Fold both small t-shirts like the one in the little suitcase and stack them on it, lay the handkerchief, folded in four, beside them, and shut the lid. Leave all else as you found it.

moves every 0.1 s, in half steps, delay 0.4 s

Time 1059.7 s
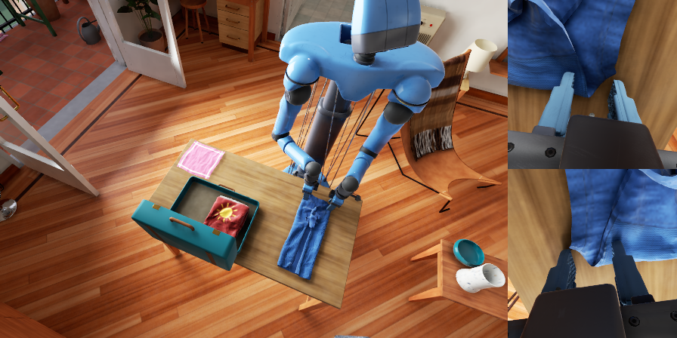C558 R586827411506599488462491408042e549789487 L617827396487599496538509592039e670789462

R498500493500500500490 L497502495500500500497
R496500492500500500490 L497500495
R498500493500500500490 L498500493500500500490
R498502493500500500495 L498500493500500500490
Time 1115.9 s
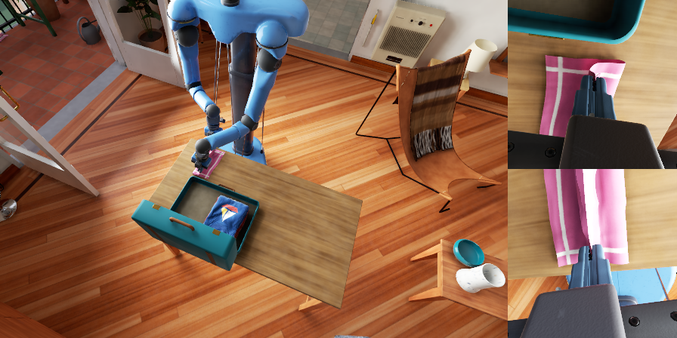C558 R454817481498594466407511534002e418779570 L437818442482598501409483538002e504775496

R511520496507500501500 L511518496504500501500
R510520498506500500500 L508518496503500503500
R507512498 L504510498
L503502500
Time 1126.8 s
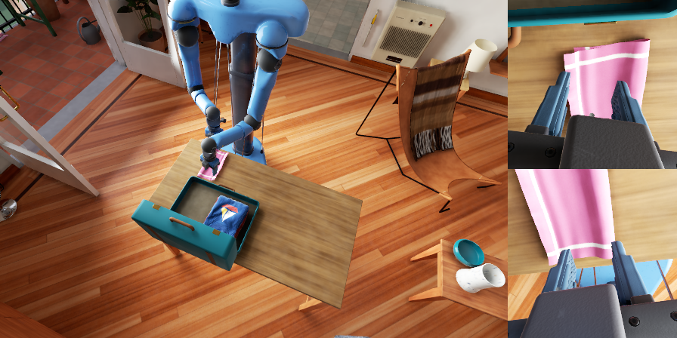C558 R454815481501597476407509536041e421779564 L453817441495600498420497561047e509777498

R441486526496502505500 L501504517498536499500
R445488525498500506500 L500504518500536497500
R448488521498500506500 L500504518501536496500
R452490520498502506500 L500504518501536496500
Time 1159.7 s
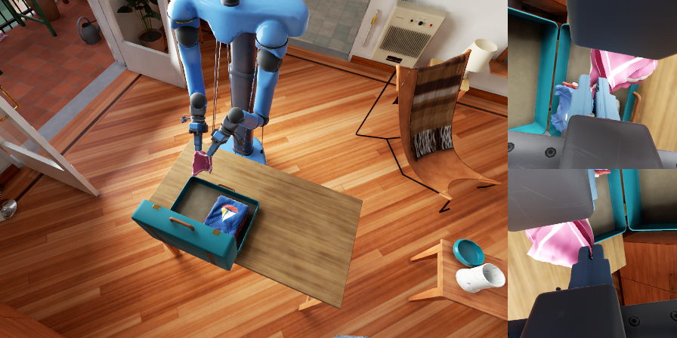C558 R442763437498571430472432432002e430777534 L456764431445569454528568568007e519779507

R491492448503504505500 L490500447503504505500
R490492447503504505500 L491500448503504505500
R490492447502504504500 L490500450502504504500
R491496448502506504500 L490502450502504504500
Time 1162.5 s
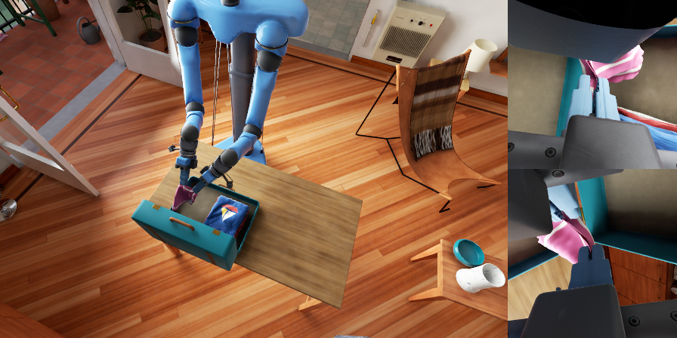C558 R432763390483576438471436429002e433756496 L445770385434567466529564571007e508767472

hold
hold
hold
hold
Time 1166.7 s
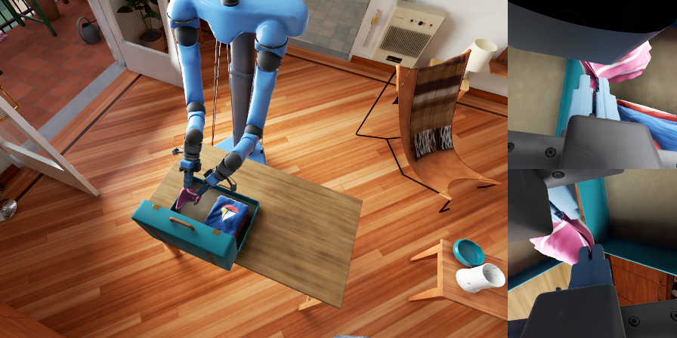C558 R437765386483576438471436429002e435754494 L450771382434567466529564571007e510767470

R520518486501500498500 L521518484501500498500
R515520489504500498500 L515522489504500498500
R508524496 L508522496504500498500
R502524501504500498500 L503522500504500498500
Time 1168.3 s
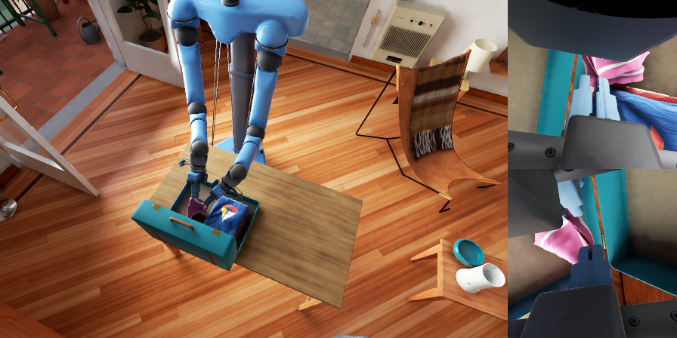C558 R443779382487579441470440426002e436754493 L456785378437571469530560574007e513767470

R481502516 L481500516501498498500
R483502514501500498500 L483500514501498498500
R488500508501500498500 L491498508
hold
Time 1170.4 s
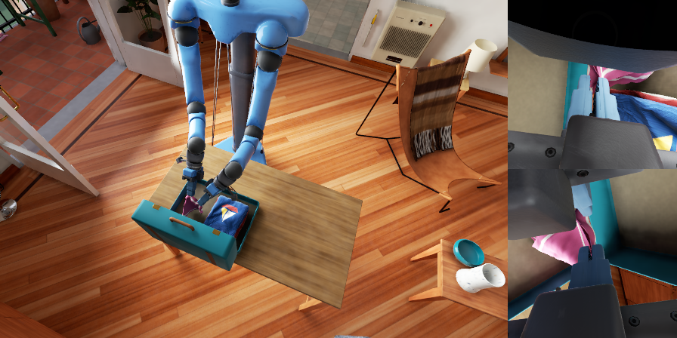C558 R440773381486576437464436432002e436754493 L451778373436568464534567566007e510764466

R510498472496504499500 L504500467493502502500
R509496474494504500500 L505500470494502500500
R504498485 L503498481496502499500
hold
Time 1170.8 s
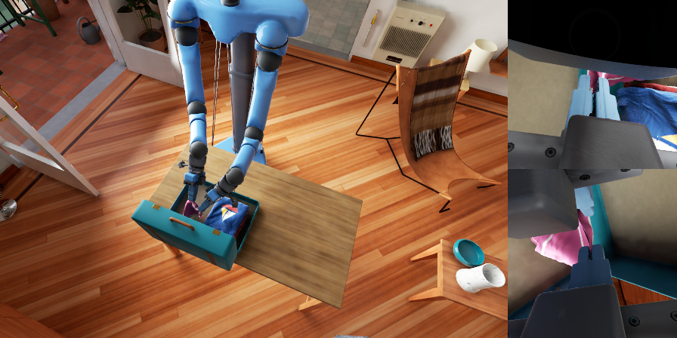C558 R442773374485574434462434435002e437750490 L452779365434566463536570561007e510761462

R500498500498500499500
hold
R499498502
hold
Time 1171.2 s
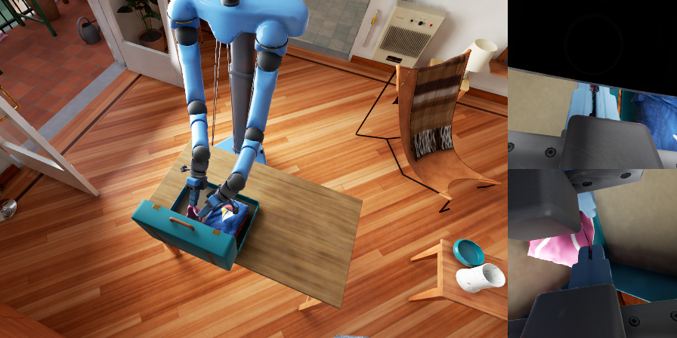C558 R444773369483572432461432438002e439745486 L453779359433564461536573558007e510758458

hold
hold
hold
hold
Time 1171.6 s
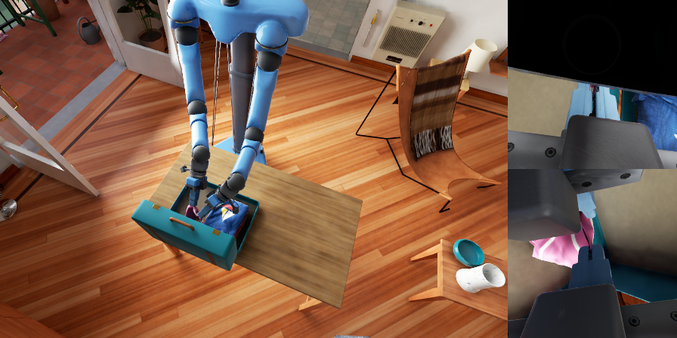C558 R443773369483571432461432438002e439746486 L453778359433564461536573557007e510758458

hold
hold
hold
hold
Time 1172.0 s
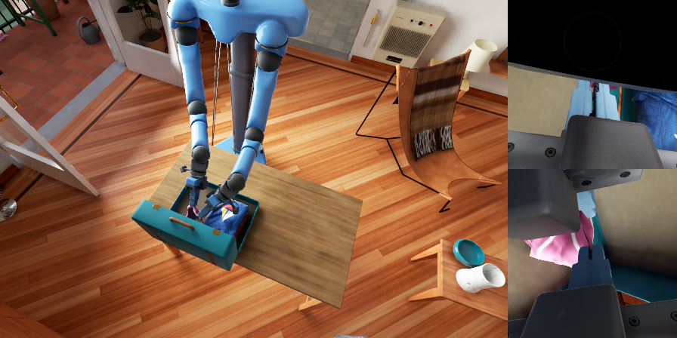C558 R443773369483571432461432438002e438746486 L453778359433564461536573558007e510758458

hold
hold
hold
R497510503503500500500 L499512504503500500500
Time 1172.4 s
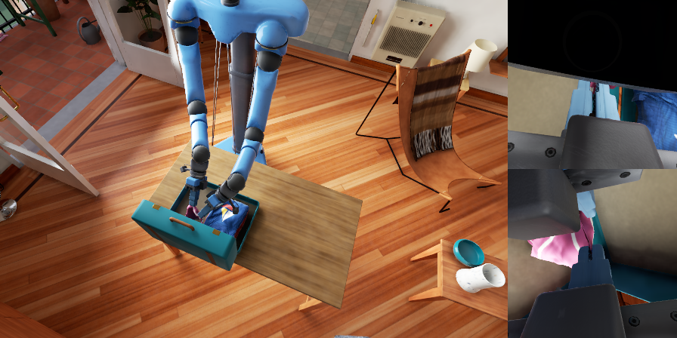C558 R443773369483571432461432438002e438746486 L453778359433564461536573558007e510758458

R496520507504500501500 L499522510506500502500
R495522509506500502500 L497524513506500502500
R491520514506500502500 L493520515506500500500
R485514518504500501500 L488514521507500498500
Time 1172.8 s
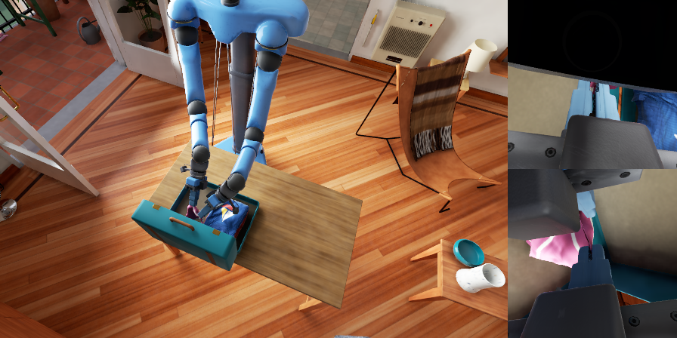C558 R443773369483571432461432438002e438746486 L453778359433564461536573558007e510758458

R481512523504498498500 L484508526505498497500
R477506528503496497500 L478504529504496498500
R473504529503496497500 L476502532505496497500
R473504529503496497500 L477500533505496497500
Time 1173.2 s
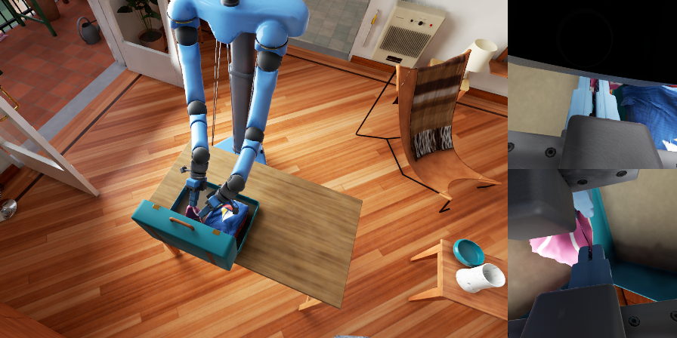C558 R442777371483574435462434435002e438747487 L452783362433565464536571561007e510759459

R473506529504496498500 L477500533505496497500
R474508531504496498500 L480504533505496497500
R477506530504496495500 L480502533504496495500
R484508531504494495500 L486502535504494495500
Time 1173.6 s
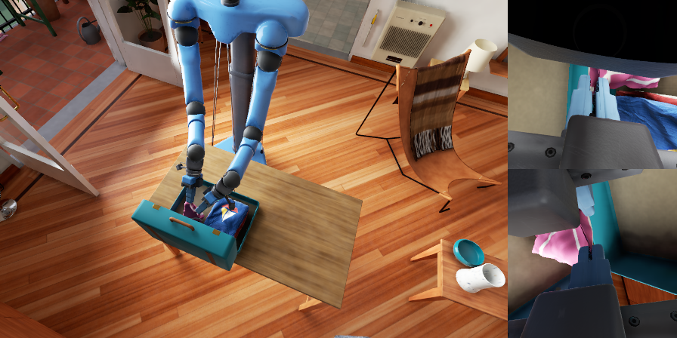C558 R437780377485576436462436433002e435752491 L448785368435568465536567565007e509762463

R486512532502492494500 L490502536505492494500
R489514532502490491500 L495504537505492491500
R492514535504490493500 L496506539505490491500
R493514533504490493500 L497506537505490491500
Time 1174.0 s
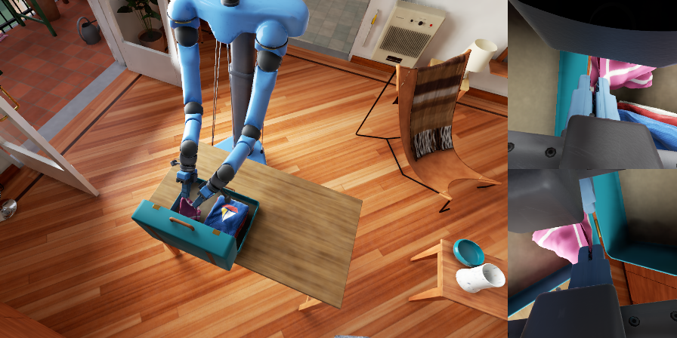C558 R432781383489578438463439430002e431757496 L443785375438571466536564568007e507764468

R497516531502490491500 L502508535505492491500
R502516528502494494500 L504510532505494494500
R506516526504496495500 L510512529505496494500
R511516525505496497500 L511510527504498495500
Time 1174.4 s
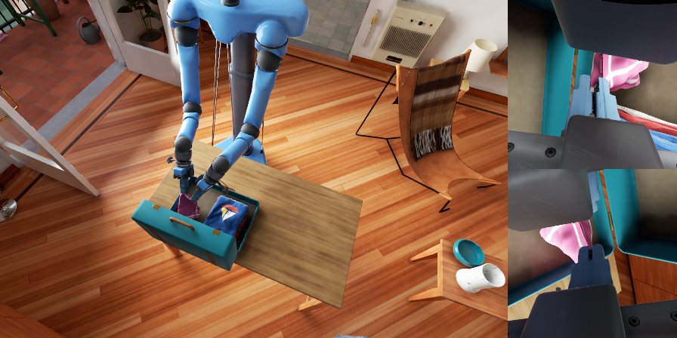C558 R429784391498580439465443426002e427762502 L441786384445576464534559573007e505767473

R512516523505496497500 L514512527505496497500
R513516524504498495500 L515514526505496497500
R513518524504498495500 L515514526505498497500
R512516523505496497500 L514514527507498495500
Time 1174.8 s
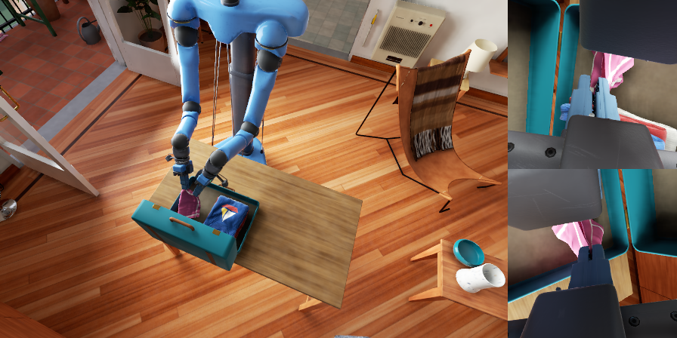C558 R429787397505581441466446423002e426766508 L442789391451580464534555577007e505770478

R510514522504496498500 L512512523504498495500
R507510514501498498500 L507508514503498497500
hold
hold
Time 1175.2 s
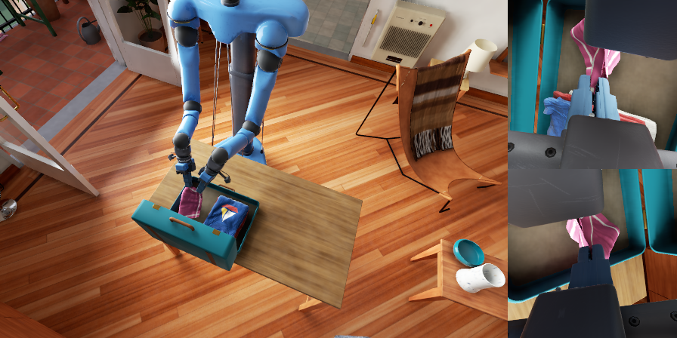C558 R432791403509582444466449421002e426768512 L446792397454582466533551579007e507772482

hold
hold
hold
L502498501
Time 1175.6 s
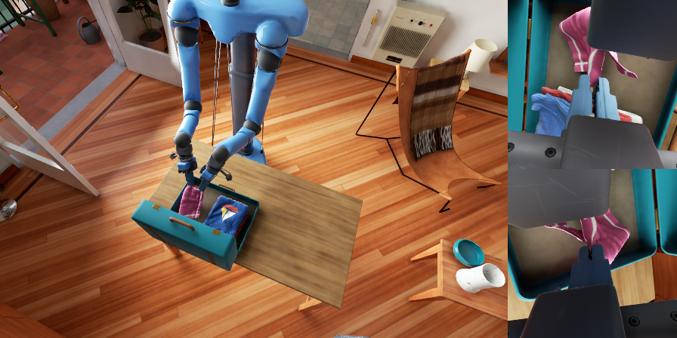C558 R433794406511583445467451419002e426769514 L447793400457584468533548581007e508773484

hold
hold
hold
hold
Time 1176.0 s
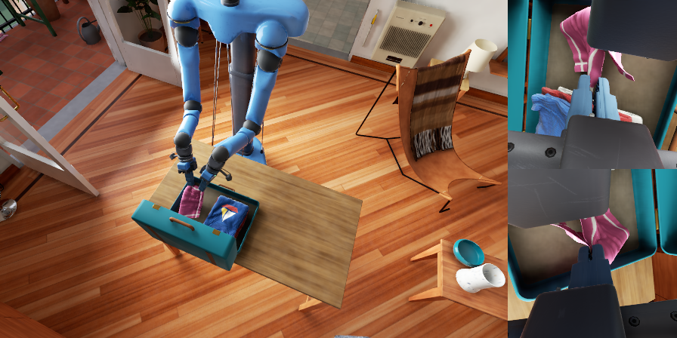C558 R433794406511583446467451419002e426769514 L447793400457584468533548581007e508773484

hold
hold
hold
hold
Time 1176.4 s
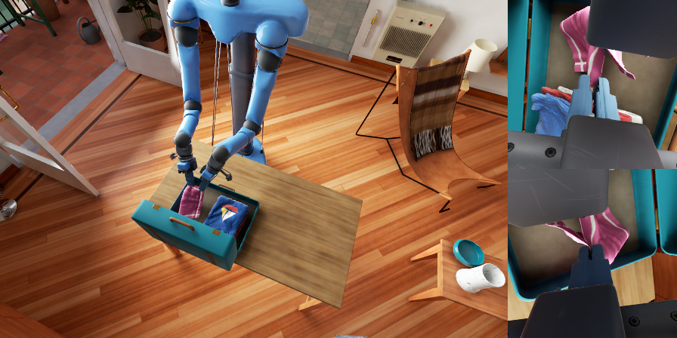C558 R433794406511583445467451419002e426769514 L447793400457584468533548581007e508773484

hold
hold
hold
hold
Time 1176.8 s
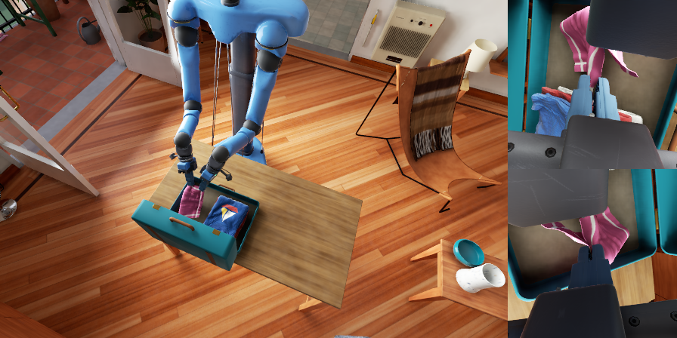C558 R433794406511583445467451419002e426769514 L447793400457584468533548581007e508773484

R505500512501500498500 L505500512
R511502525 L511502525
R514504530503500500500 L512504529501500498500
R514502530 L512502529
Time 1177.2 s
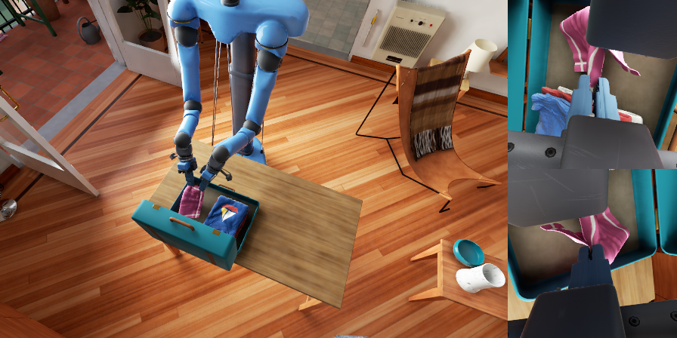C558 R433794406511583445467451419002e426769514 L447793400457584468533548581007e508773484

R511502527 L512502529503500500500
R512504526501500498500 L511502527
R512504526504500498500 L511504527503500500500
R512502529 L511504527
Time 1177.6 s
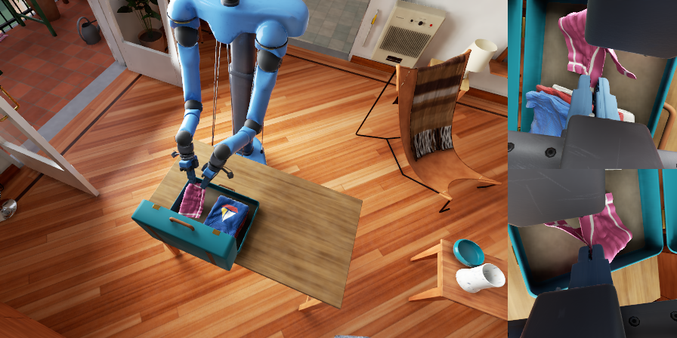C558 R435794410511584446467452419002e426771517 L449794404457584468534548581007e510774488

R512502529 L511502527501500498500
R512502526 L512502526501500498500
R506500515501500498500 L507502516
hold
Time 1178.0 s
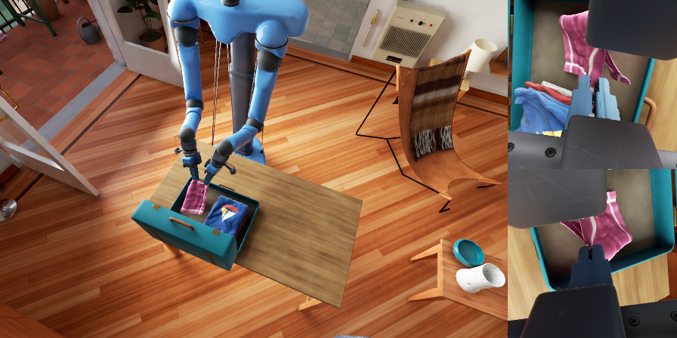C558 R438795416512584448466454418002e427773521 L452794410457585469533546582007e512776493

hold
hold
hold
R502500501
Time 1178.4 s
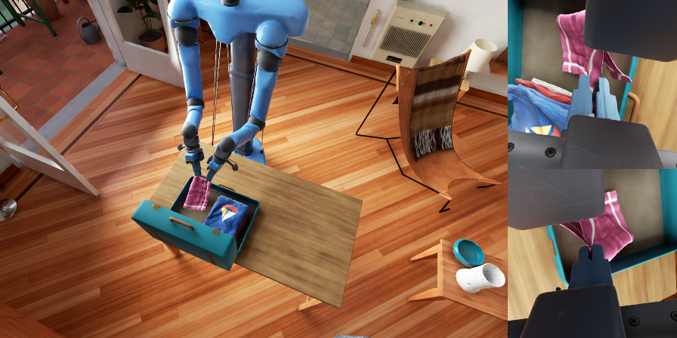C558 R440795421512585448466454418002e428775526 L454795415458586470534546582007e514777497

hold
R500490494499502504500 L500492494500502503500
R498472480498504509500 L499478483496504507500
R498460472497504510500 L499468473495504512500
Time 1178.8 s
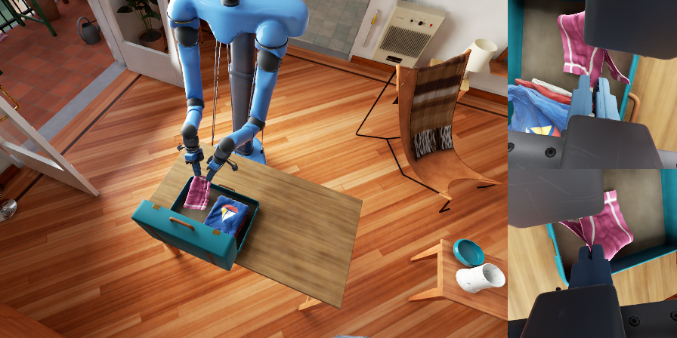C558 R440795421512585448466455417002e427775525 L454795415458586470534545582007e514777496

R499456470495504512500 L499466470495506512500
R499456470494506513500 L498466472495506512500
R496458471494506513500 L495466472495504512500
R495462469495506512500 L496470471495504512500
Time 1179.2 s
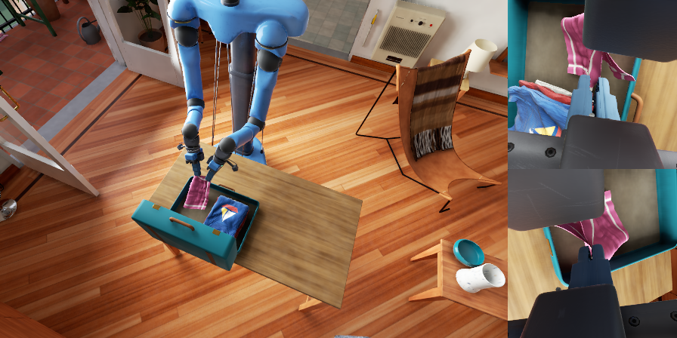C558 R440792419509585447466453418002e428774523 L454793414455584470534547581007e514777495

R497468466496504507500 L496476468495504509500
R498472465496504507500 L494478466496504507500
R497474463496504507500 L496480465496504507500
R495476462496504507500 L496480465496504507500
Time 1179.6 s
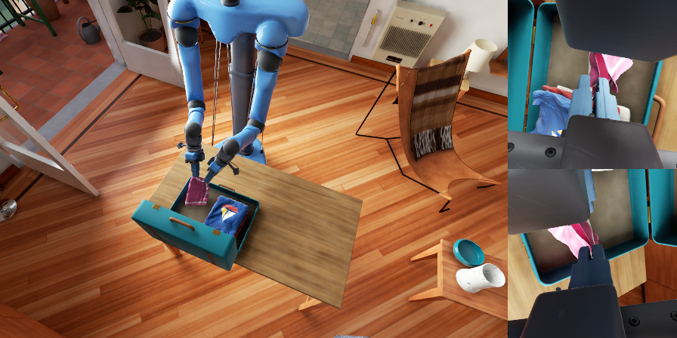C558 R439783412499583444468447422002e431770516 L453785407446579469532553578007e514776490

R495476462496504507500 L496480465496504507500
R497476463496504507500 L496482465496504507500
R497474463496504507500 L494482464496504507500
R498480472496502505500 L496486473498502506500
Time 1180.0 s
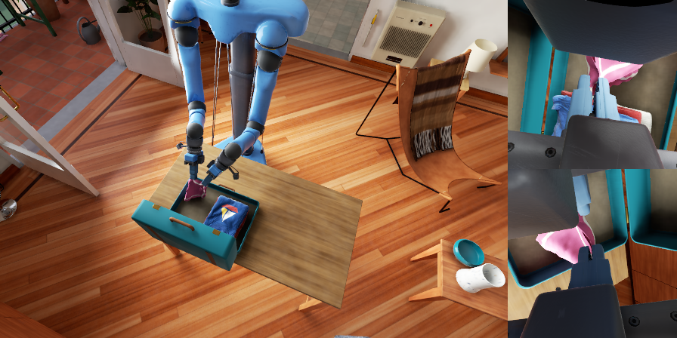C558 R439777404492581442469443424002e433766508 L452780399440574469531557576007e513774484

R500490487 L499492489
hold
hold
hold
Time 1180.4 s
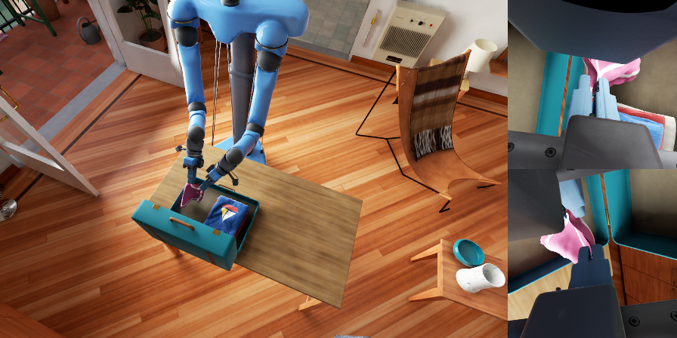C558 R438771396485579441470439427002e435761501 L451776391435569469530561573007e512771477

L500500500
hold
hold
hold
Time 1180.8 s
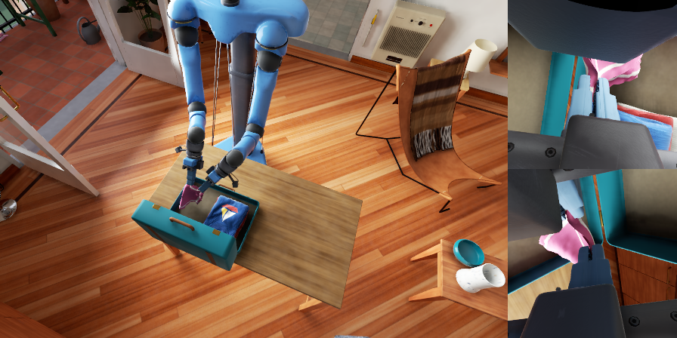C558 R438770394485578440470438427002e435760500 L451775390434569469530562573007e512770476

hold
hold
hold
hold
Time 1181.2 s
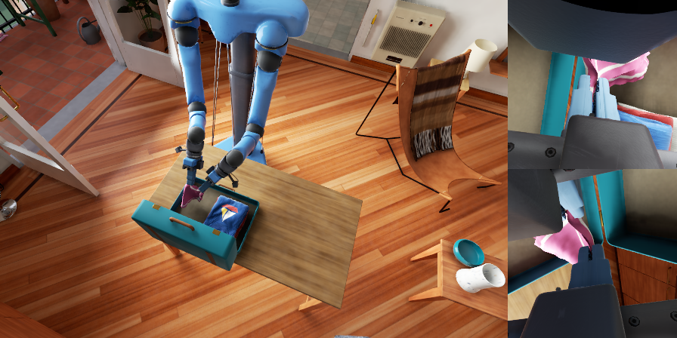C558 R438770394485578440470438427002e435760500 L451776390434569469530562573007e512770476

hold
hold
hold
hold
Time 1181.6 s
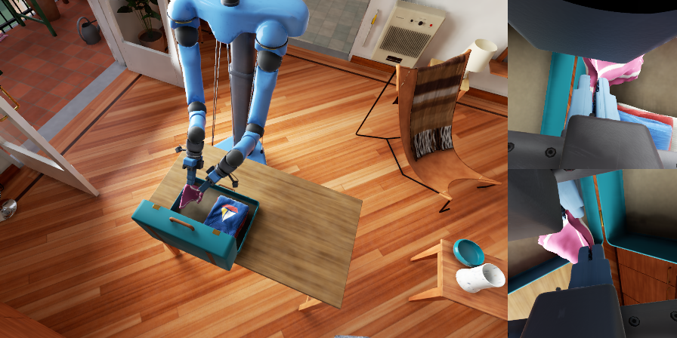C558 R438770394485578440470438427002e435760500 L451775390434569469530562573007e512770476

hold
hold
hold
hold
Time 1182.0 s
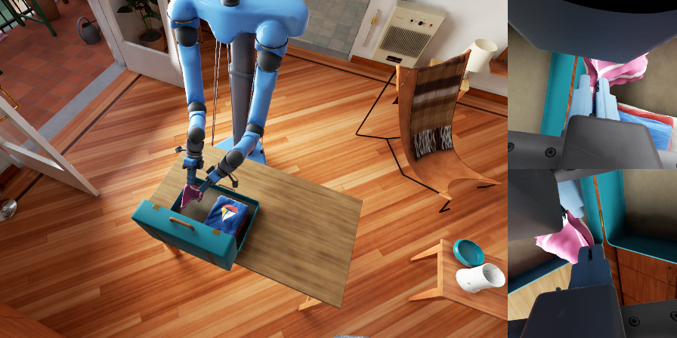C558 R438770394485578440470438427002e435760500 L451776390434569469530562573007e512770476

hold
hold
hold
hold
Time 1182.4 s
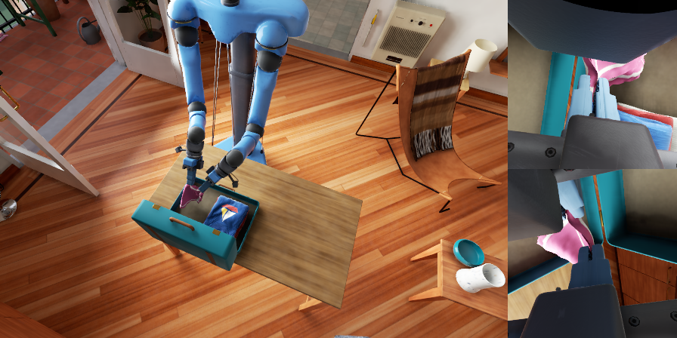C558 R438770394485578440470438427002e435760500 L451776390434569469530562573007e512770476

hold
hold
hold
hold
